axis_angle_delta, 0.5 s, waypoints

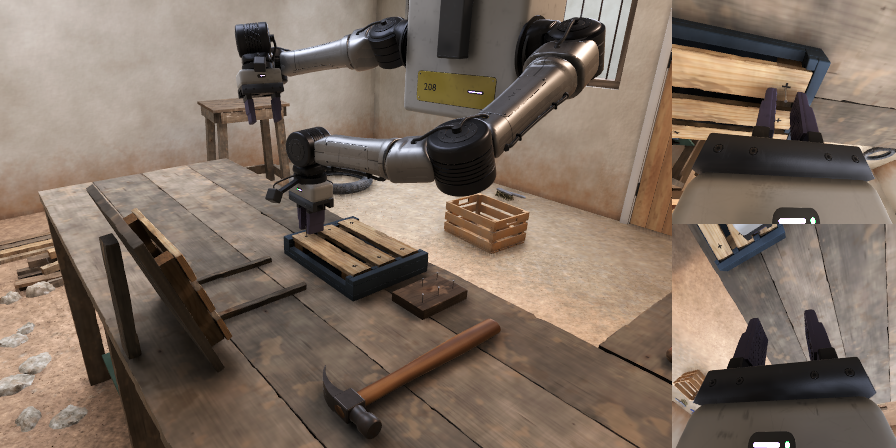R 420 -279 276, 12 32 -94, 94 -34 0, 48. L 442 -96 72, 0 -1 -100, -12 -99 1, 20. Base. Camera 1063 655 493, -62 -67 -40, -73 68 -1

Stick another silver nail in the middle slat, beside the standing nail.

right position: 0.0 0.1 -0.1
left position: -0.1 0.5 2.2; rotation: 0.85 -0.51 0.12 0.2; gripper: 1.6
base: 0.1 0.0 0.0
